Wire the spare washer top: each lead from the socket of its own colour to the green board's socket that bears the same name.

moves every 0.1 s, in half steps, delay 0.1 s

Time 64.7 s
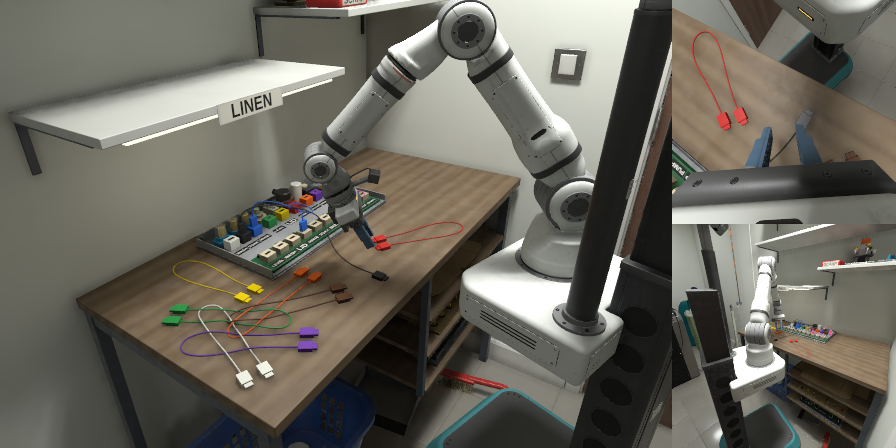C528 R512637495545589510505508400030e554522482

R503502495457444493500
R501502498455442495500
R501502498454442498500
R501504498454444498500
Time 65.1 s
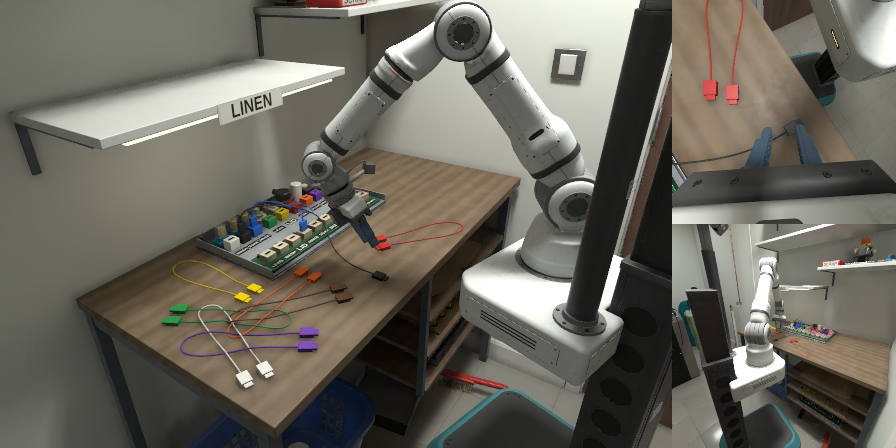C528 R512638494547588499550472418030e552523485

R503502495454444500500
R503502495455444502500
R503502497453444504500
R501502498452444506500
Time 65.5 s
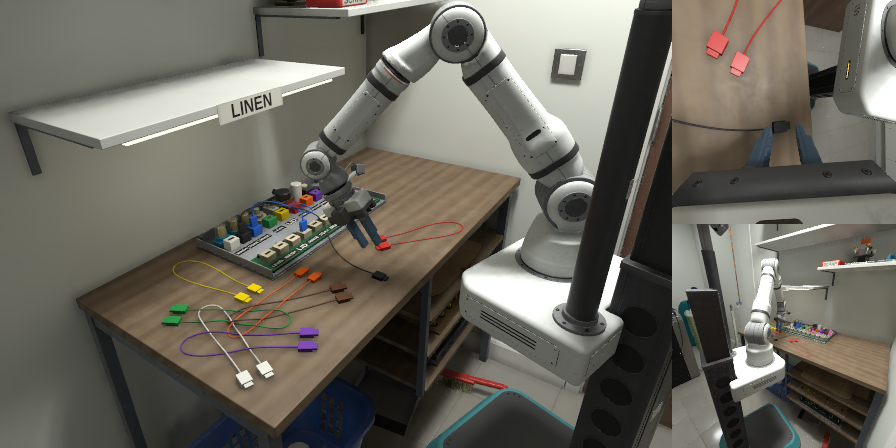C528 R513639493548587489577452458030e551524488

R501502498453444508500
R501502496453444510500
R503502495453446510500
R503502497454446512500
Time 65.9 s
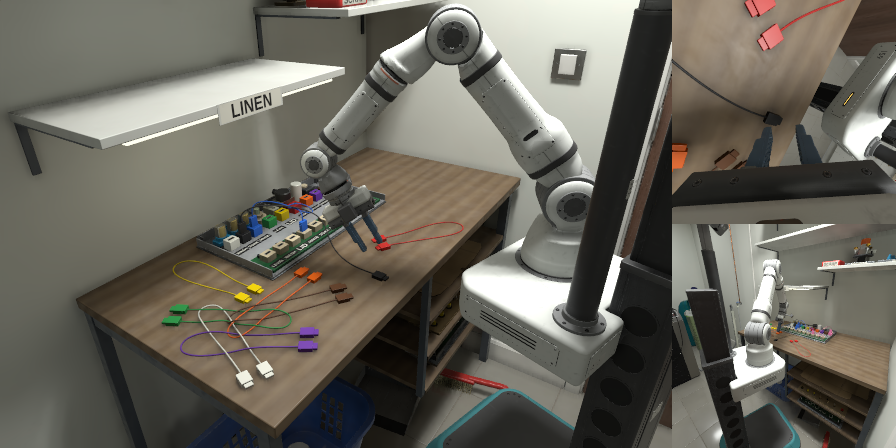C528 R513639492549585479587452511030e550526490

R501504498452446515500
R501502496453448517500
R503502495453448519500
R505504495454450520500
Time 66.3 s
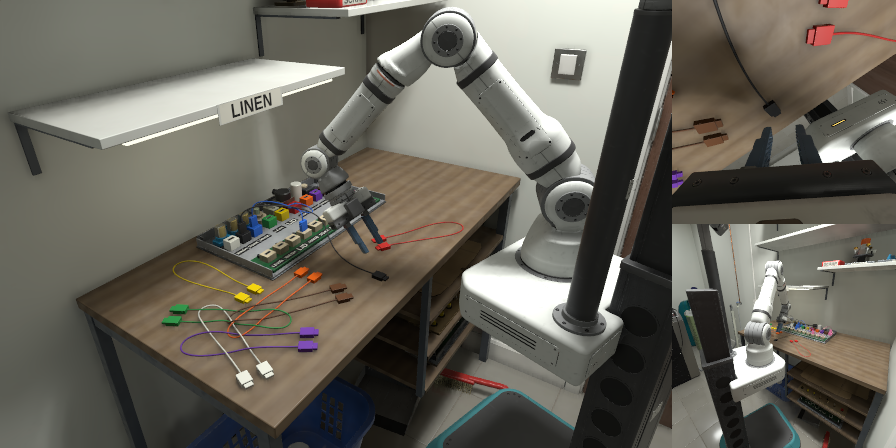C528 R514640491549582470578475558030e549527493

R506510492460458515500
R509514487469468508500
R511520480482480501500
R515522477493490496500
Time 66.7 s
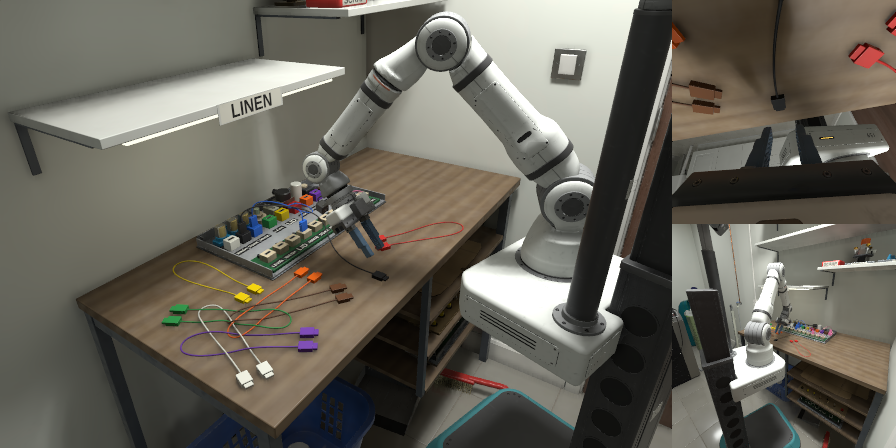C528 R516643489552577463562496579030e546530494

R510514485
hold
R501500502
hold
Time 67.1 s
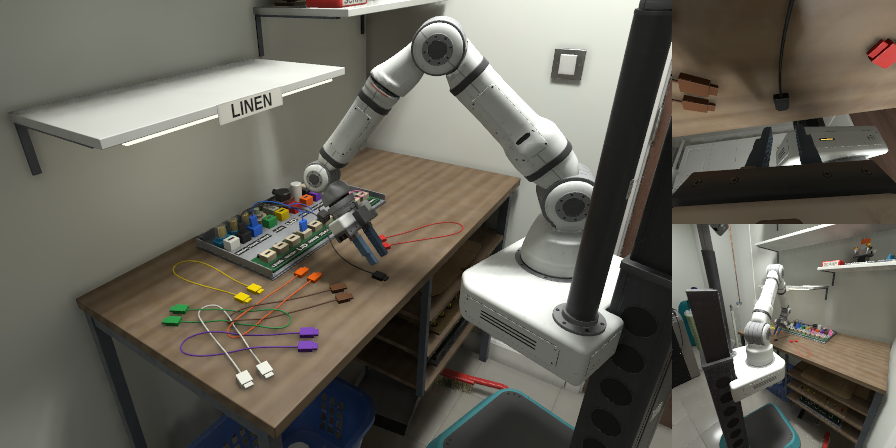C528 R517645487554576464560495580030e545531493

hold
hold
R501512502501500504500
R499526502503500510500
R499532502502500514500
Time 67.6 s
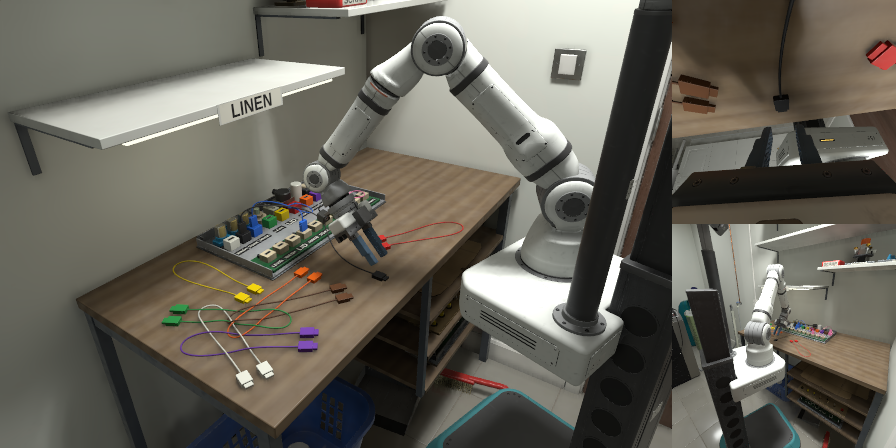C528 R517647487552578464560496580030e545531494

R501534502502500514500
R501536502501500510500
R500536500
R498524501
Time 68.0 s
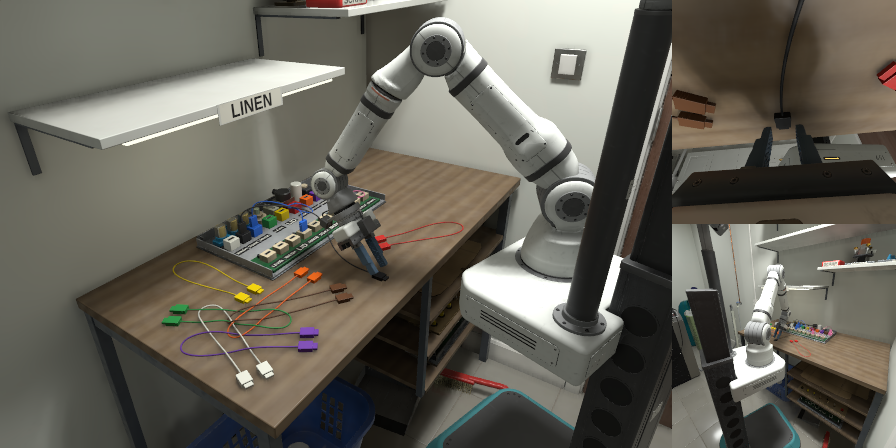C528 R517654487545582465561500579030e543533495

hold
hold
R500498500502502499469
hold
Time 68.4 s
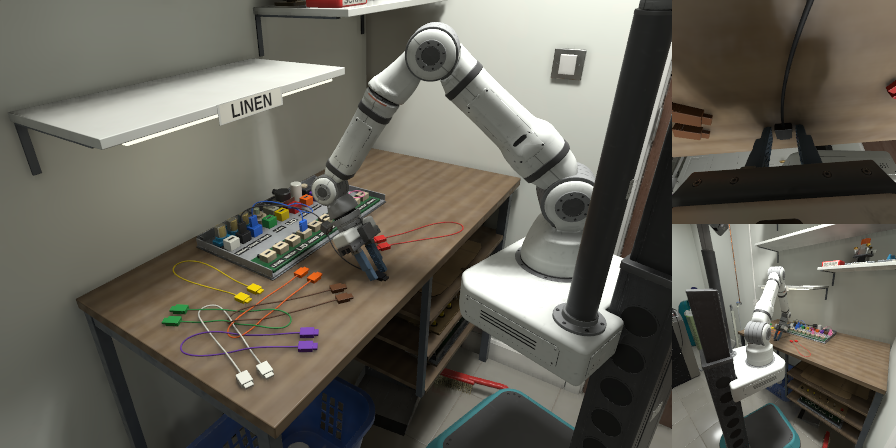C528 R516656488545582465561500579030e543533495

R502500499500500500500
hold
R500500500
hold
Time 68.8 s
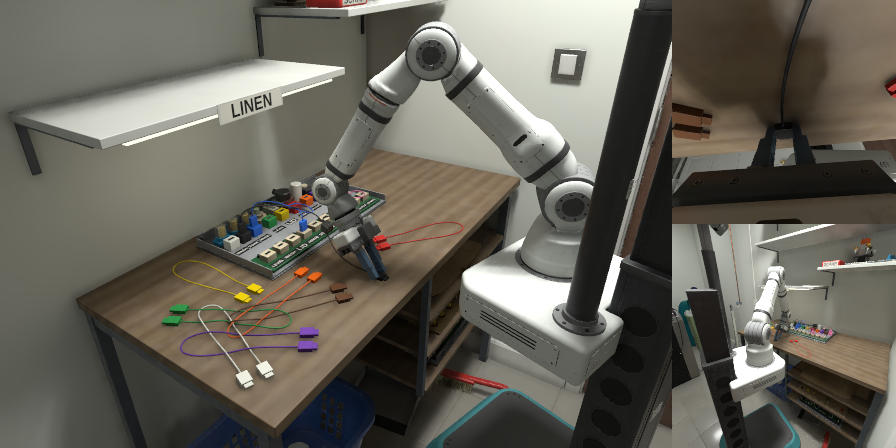C528 R516656488545582465561500579021e543533495

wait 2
R500478500501500504500
R500454500503500510500
R500426500508496514500
R498408501517492518500
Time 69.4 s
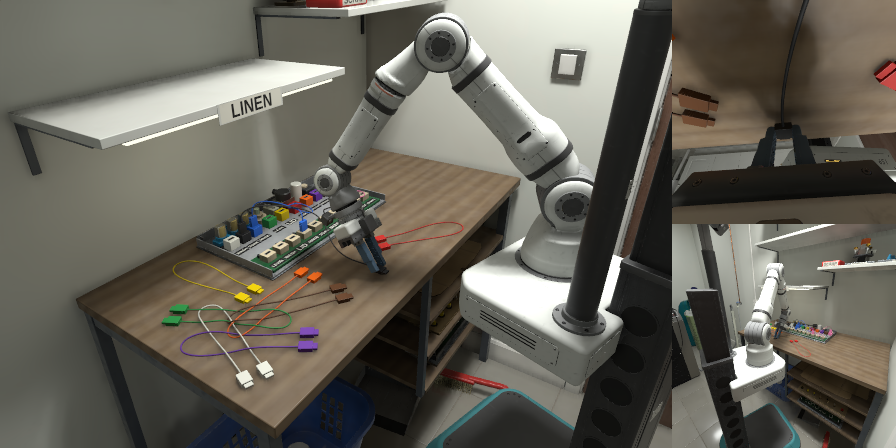C528 R517650488541585466561502579021e547529494

R497398503537486521500
R495394505556480524500
R486402510566480530500
R472414520567482534500
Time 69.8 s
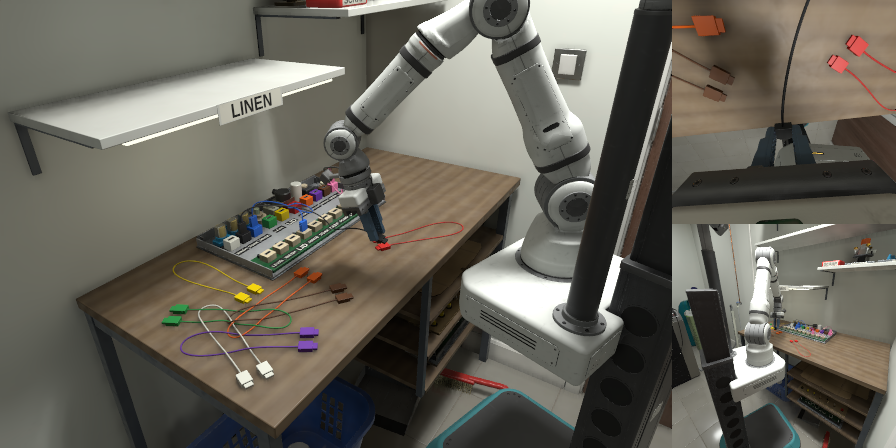C528 R515625489524597506552482584021e573511480

R457428532564486539500
R444442540563490541500
R435458544557492545500
R427472546552490546500
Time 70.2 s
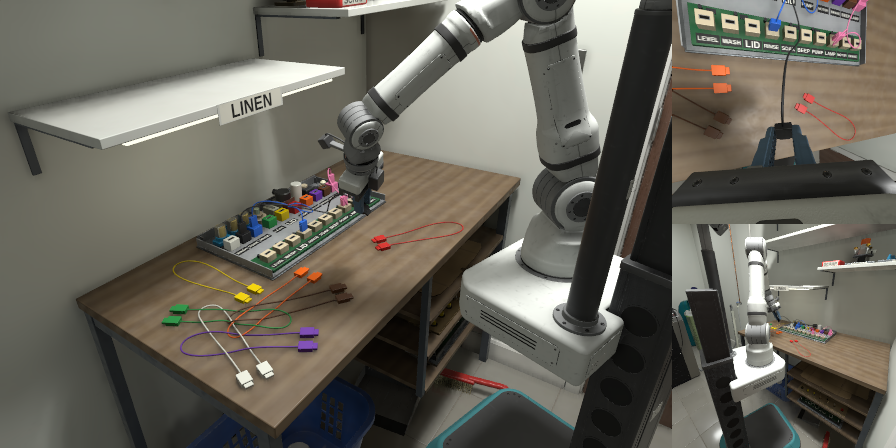C528 R504612497494586550554461574021e582507474

R426482549543490546500
R428490548535488547500
R430498547524486545500
R432502549516484543500
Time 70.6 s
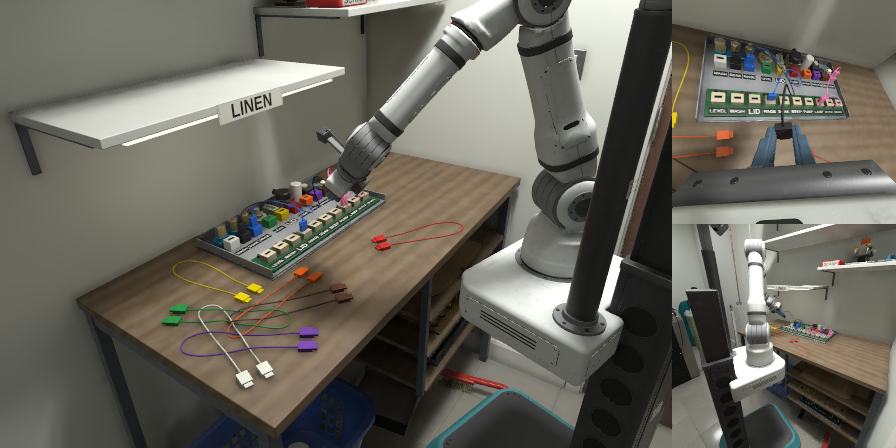C528 R488609506463563568562462569021e578509473

R433504551507484542500
R434508555502484539500
R433514559495484535500
R434518565488486532500
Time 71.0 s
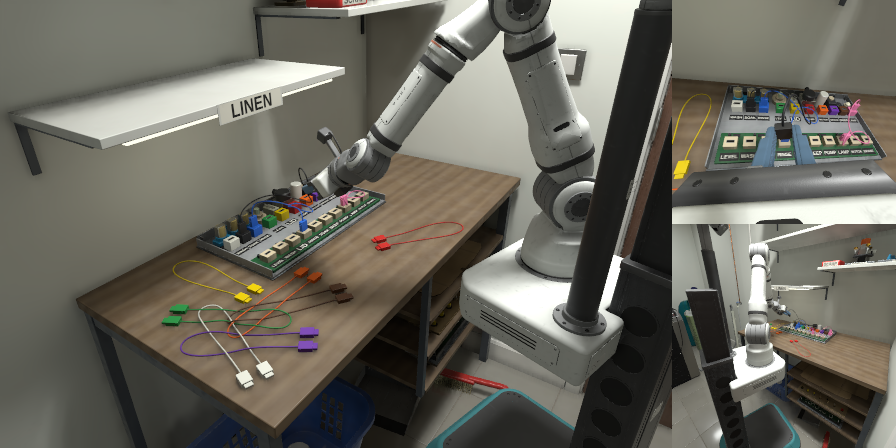C528 R474610517439548563562479576021e570512478

R449526580482488527500
R473536592480490520500
R519554588477496508500
R557572574479500497500
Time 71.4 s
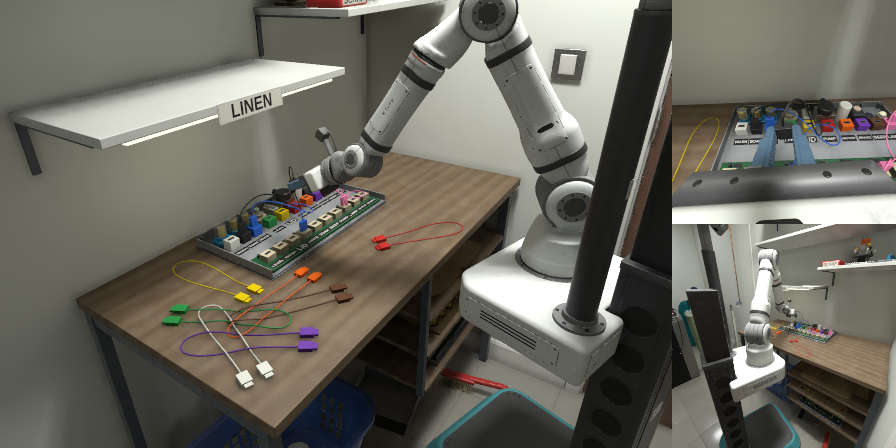C528 R467616533428545553558497581021e564516487

R558584547485502490500
R536588526492504486500
R515574510494504487500
R507552502497502490500
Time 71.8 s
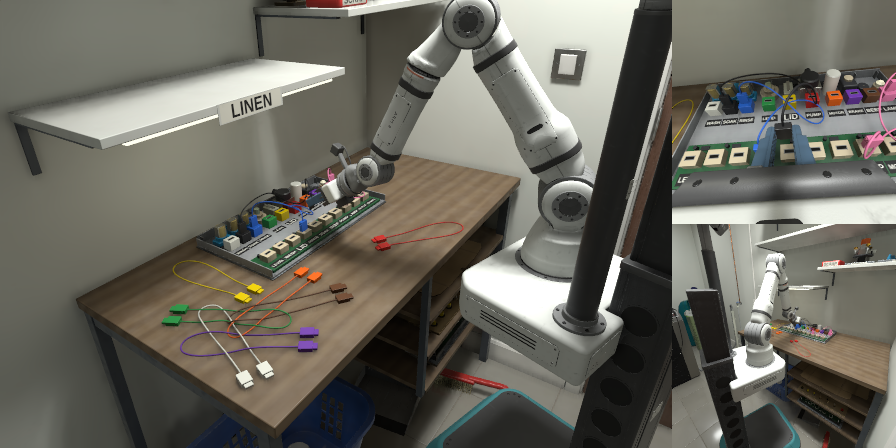C528 R476634541433555549560501580021e560520496

R504526499
hold
R500500500
hold
hold
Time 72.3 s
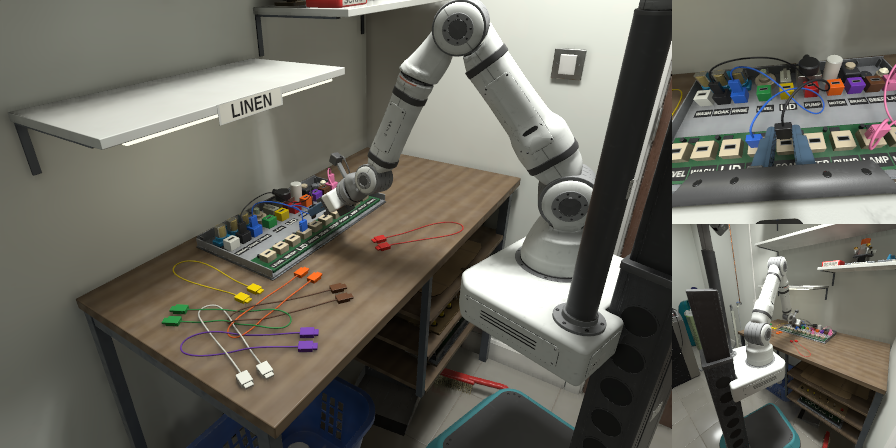C528 R477639541435558549560500580021e556523498

hold
R502508499
R502518499501502502500
R502520499
R500514500
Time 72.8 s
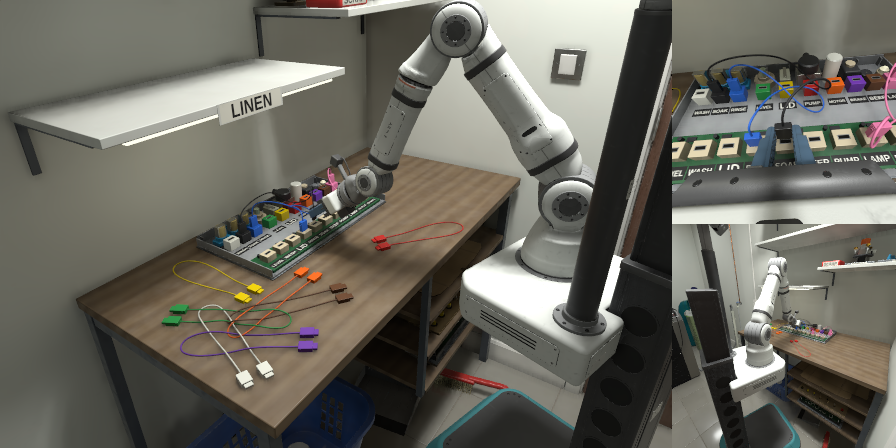C528 R477641541435557549560500580021e555524498

R500512500
R500514500
R500516500
R500522500
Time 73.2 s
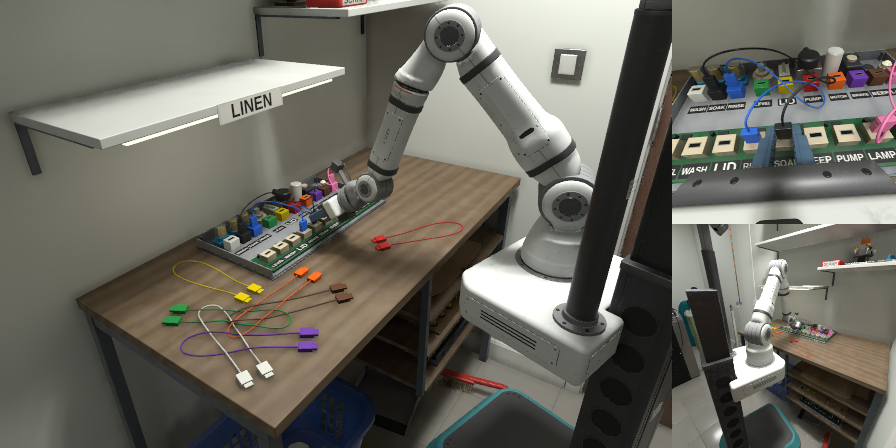C528 R477644541434557550561500580021e552526499

R500528500
R498530501
R500526500
R500524500
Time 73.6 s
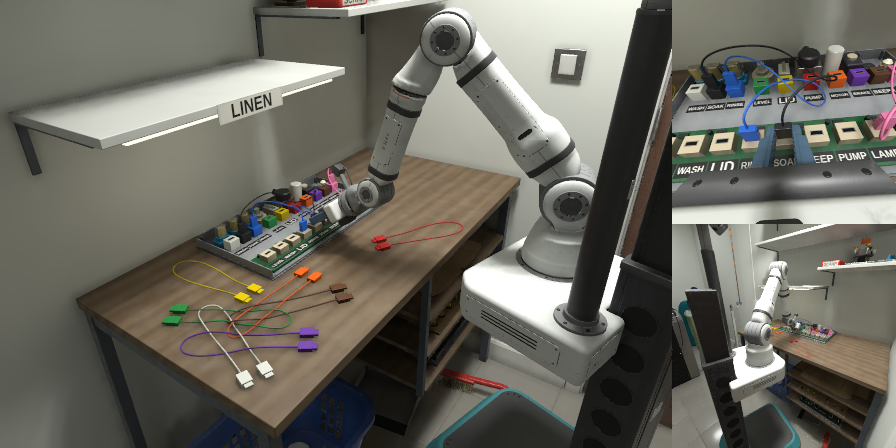C528 R477645541433555551561500579021e550528500

R500512500
R500500500
R500496500
R500496500
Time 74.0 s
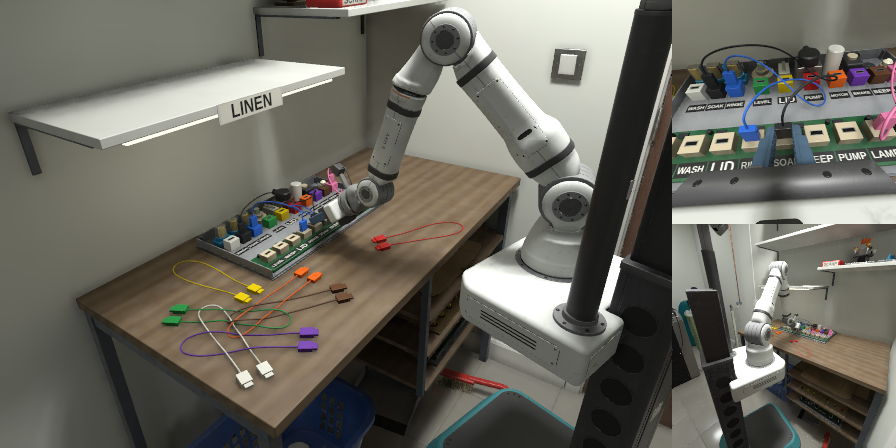C528 R477645541434557550561500579021e551527499

hold
hold
R500496500500500500510
hold
hold
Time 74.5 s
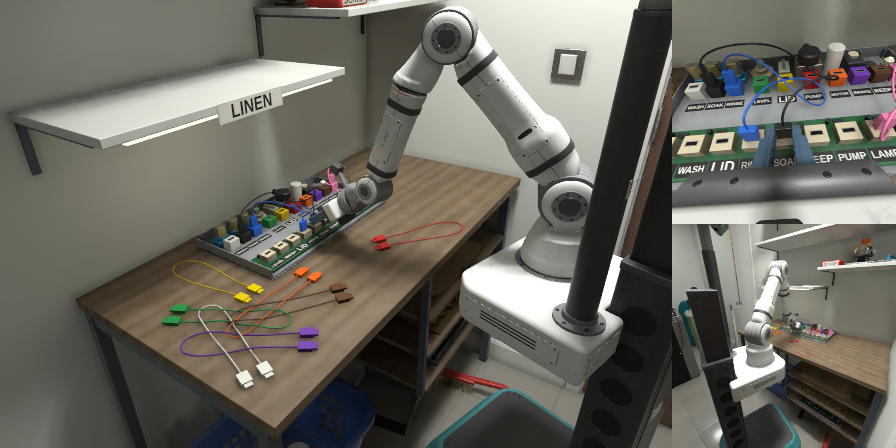C528 R477645541435558549561500580021e552527499

hold
hold
hold
R507492494
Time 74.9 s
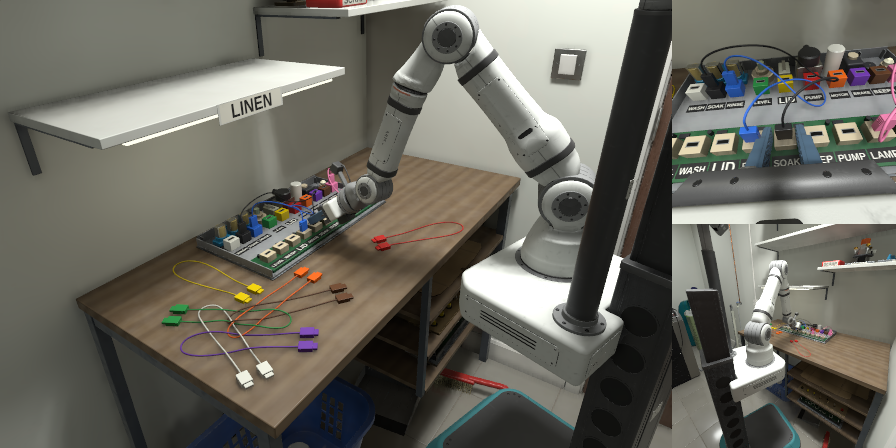C528 R477645541435557550561500580031e552526499

R519478487502498501500
R531458477
R539440469501496504500
R525422460503494510500
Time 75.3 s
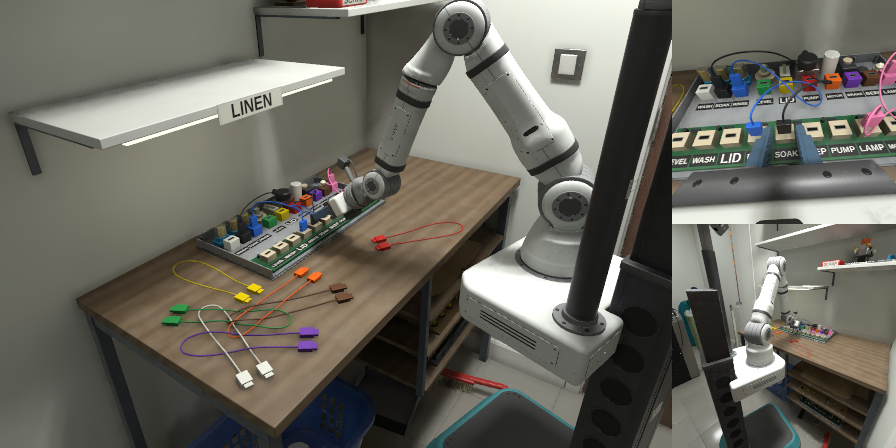C528 R483636537433556549559500581031e560520495

R492408455504490515500
R458414441510490514500
R437434426517492510500
R429456413521496503500
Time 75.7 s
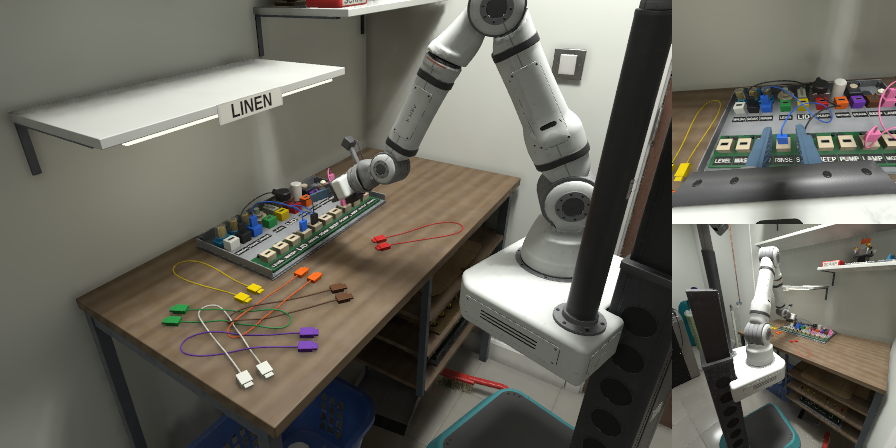C528 R476619524425545548554499584031e568513486

R436476407523502494500
R452492405521506486500
R467508407517508477500
R481518414513510472500
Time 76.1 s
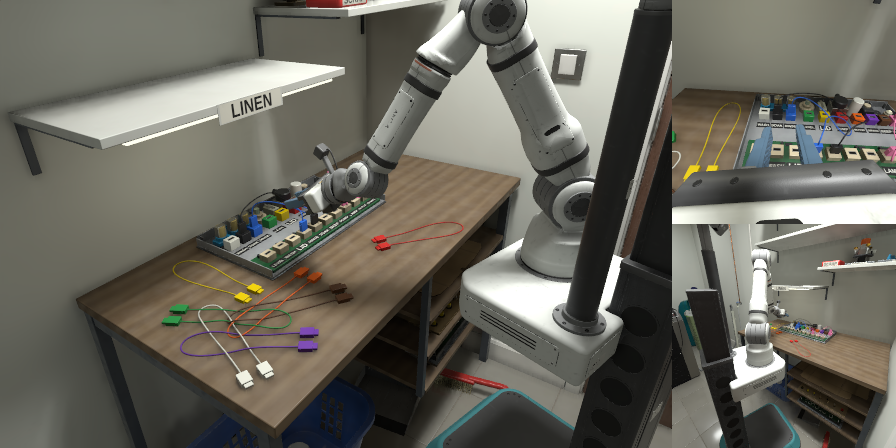C528 R465616504431545557556481581031e562516474

R495528419508512467500
R504536422505514464500
R510538427500516461500
R513542432497520457500
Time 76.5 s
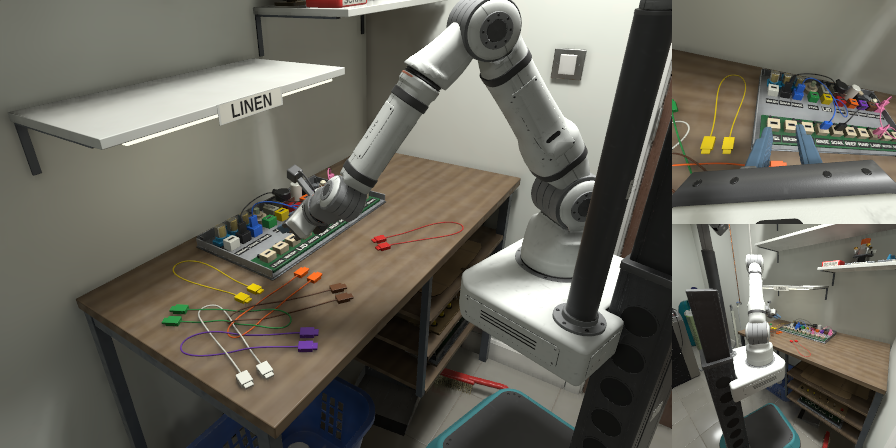C528 R465622488448556565556465575031e557520465

R516544436494524454500
R519546437487526450500
R521548437479528445500
R521550439471528444500
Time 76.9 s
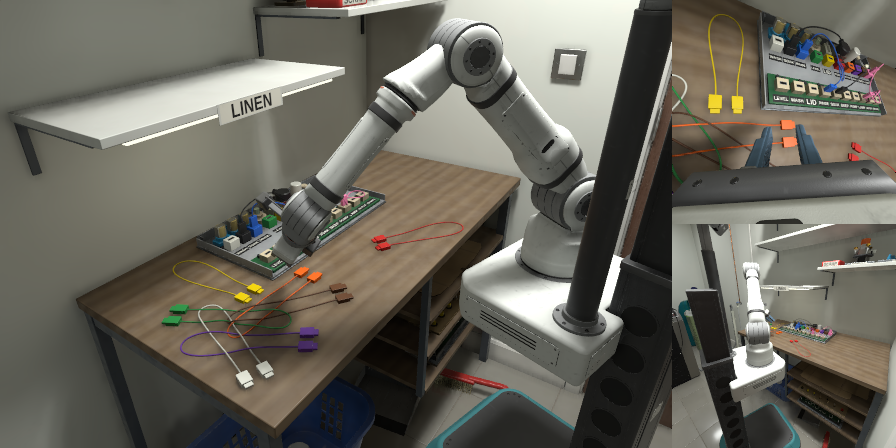C528 R468632474483573566554451568031e548528457

R519552439460524444500
R514552443453520446500
R505554447447516450500
R484548469440516460500
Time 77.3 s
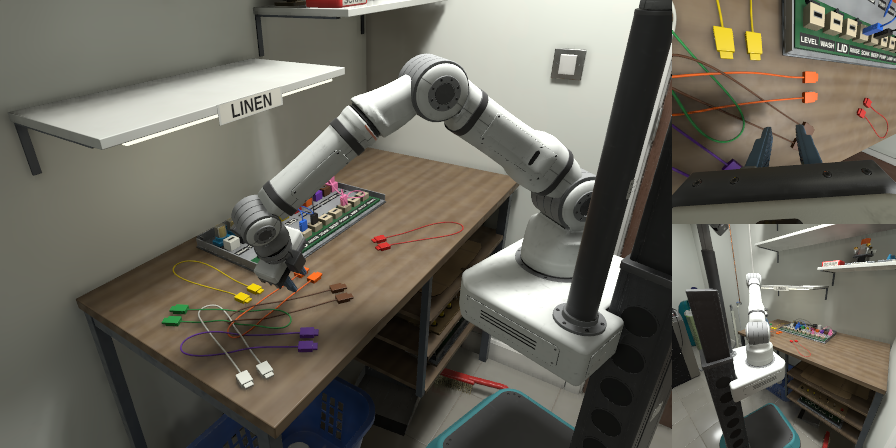C528 R472643461525588541545452575031e536542456

R453530502433518474500
R429508537435518488500
R417492563443518503500
R420486573462516514500
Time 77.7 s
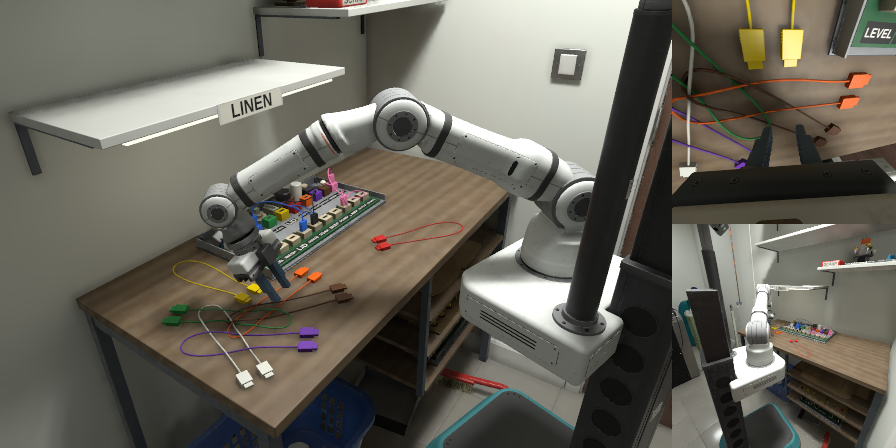C528 R458647464541591490549487586031e521561473

R428484571484514519500
R443492557496510516500
R460504544501508510500
R476508527502504508500
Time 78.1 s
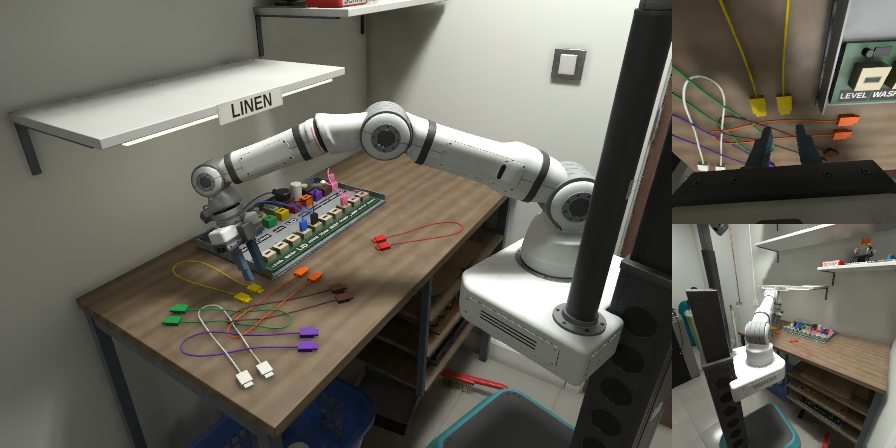C528 R446646477530593480556500583031e518569483

R490506511501502504500
R499500502
hold
hold
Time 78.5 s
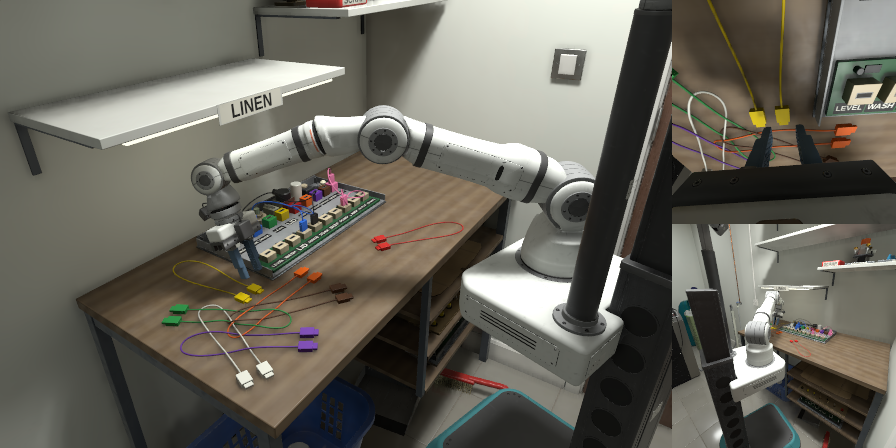C528 R444646478528594480557500582031e518570484

R499520498
R499540498500498500500
R500548500
R500540500
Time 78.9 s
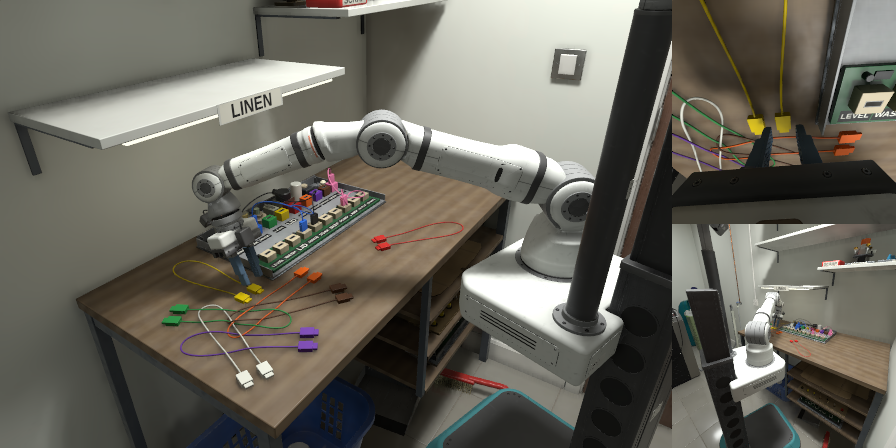C528 R444652478528594481556500583031e517572483

R500524500
hold
hold
R502498499500500500469
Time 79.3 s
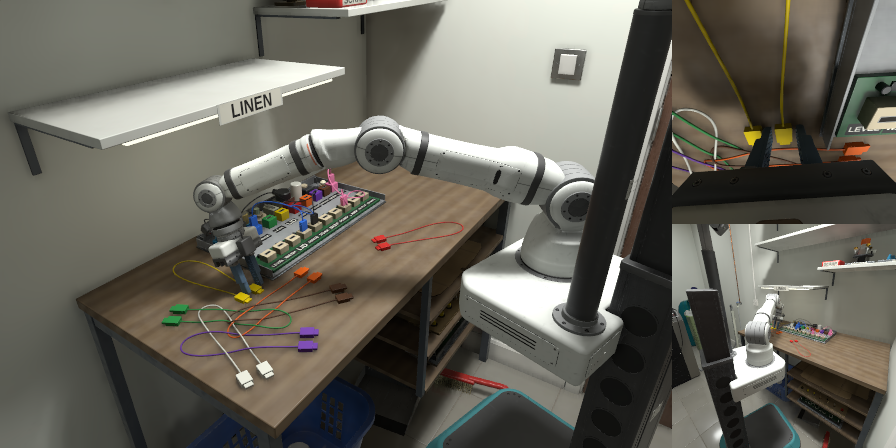C528 R444656478528594481556500583031e517575483

hold
hold
hold
hold
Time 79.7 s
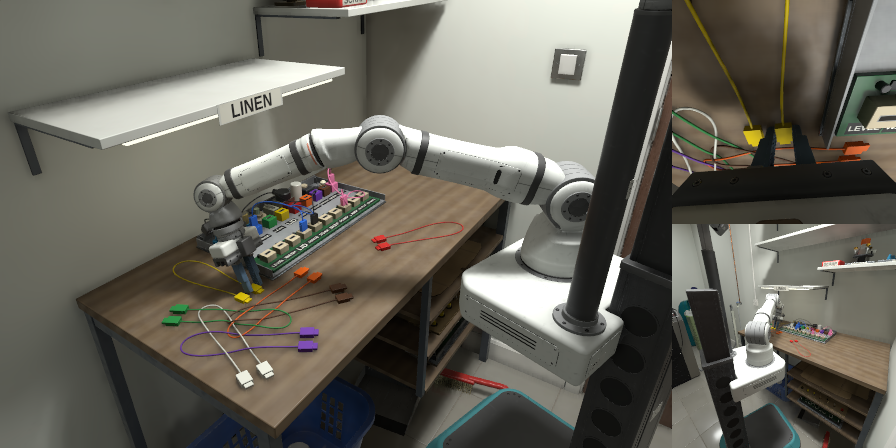C528 R444656478528594481556500583021e517575483

hold
R502478499501500502500
R506456500507500502500
R530446504527504499500
R553452507548506494500
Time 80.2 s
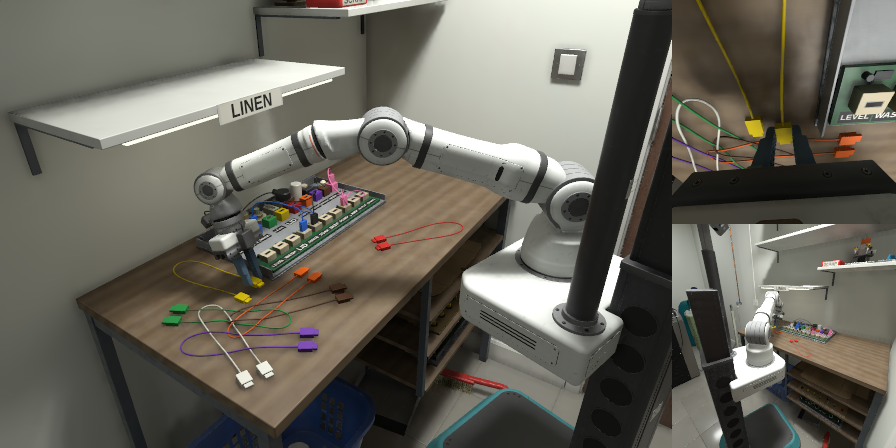C528 R447649479528595488558494581021e519566481

R561458513565506495500
R556464523573506501500
R542464532576504513500
R526462543574502522500
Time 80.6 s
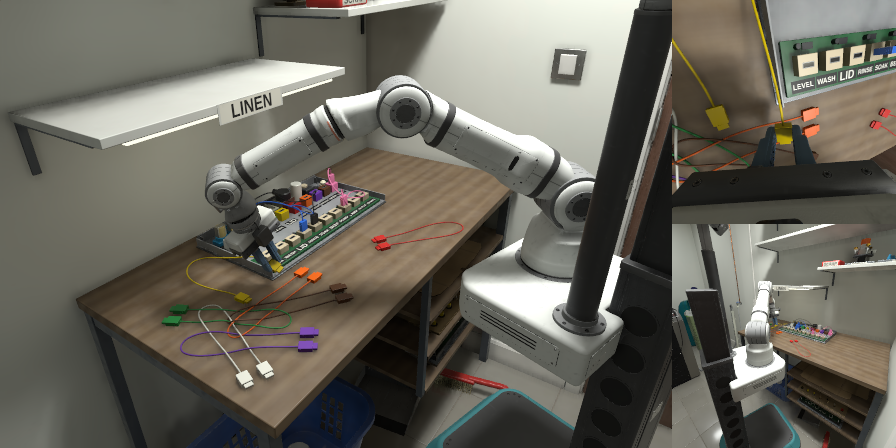C528 R457642482528592528561461569021e525554473

R508462547572498531500
R492464550568492538500
R482466550563486543500
R478466549558480547500
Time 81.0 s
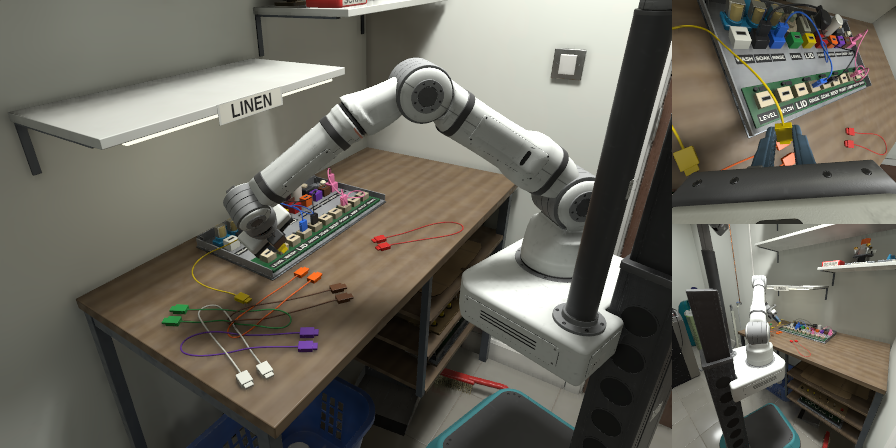C528 R458634492506570571572447546021e532544464

R474468550549472551500
R473468548539466552500
R473468548526464551500
R472472549515462548500
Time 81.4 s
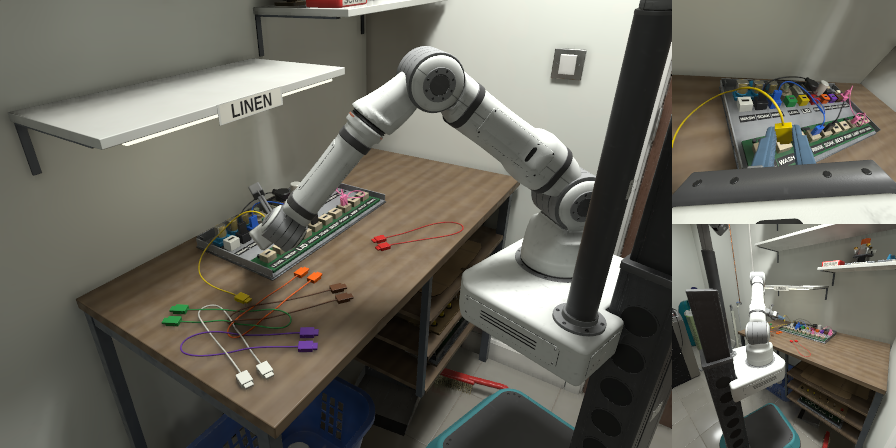C528 R453627503469539587580461546021e536540463

R472472551503460545500
R476470552495460543500
R489468559485462539500
R506474562478466533500
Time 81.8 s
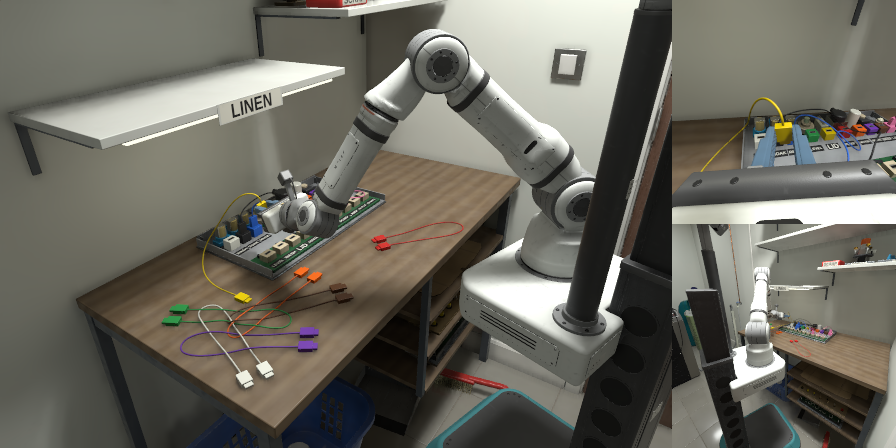C528 R448620516433521571571490570021e542532476

R546502550475474517500
R578536529479480499500
R569566511488490487500
R540580504495498483500
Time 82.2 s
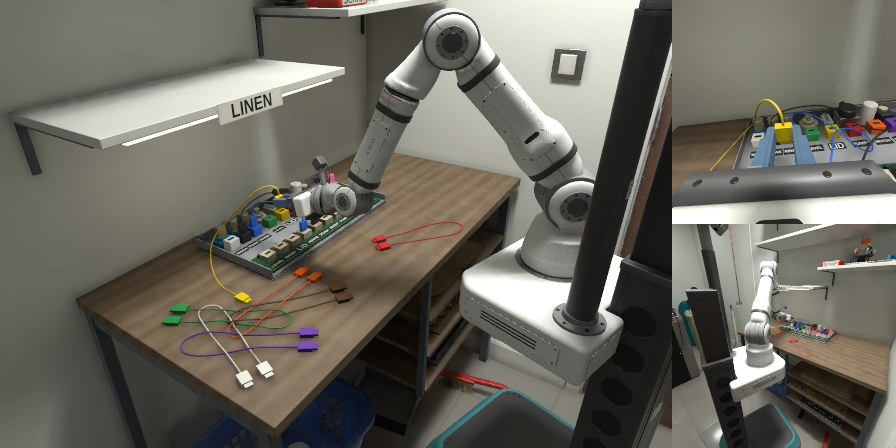C528 R459624523422527557560504580021e548527484

R515574500498500486500
R504552501497500490500
R502526499
hold
